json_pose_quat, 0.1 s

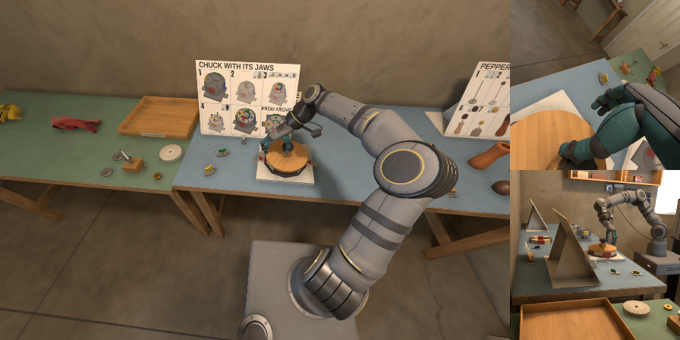R 457 125 951, -1 0 -100, -21 98 0, 62, tips 24 0 104, 18 75 105, 3 75 105. Base. Camera 11 164 1430, 59 5 -81, 8 -100 0
{"arm": {"position": [0.457, 0.125, 0.951], "rotation": [0.003, 0.106, -0.994, 0.000], "gripper": 0.062, "thumb": [0.024, 0.000, 0.104], "index": [0.018, 0.075, 0.105], "middle": [0.003, 0.075, 0.105]}, "base": [0.000, 0.000, 0.000]}

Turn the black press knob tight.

{"arm": {"position": [0.480, 0.131, 0.950], "rotation": [0.003, 0.122, -0.993, -0.001], "gripper": 0.057, "thumb": [0.016, 0.006, 0.104], "middle": [0.003, 0.076, 0.105]}}
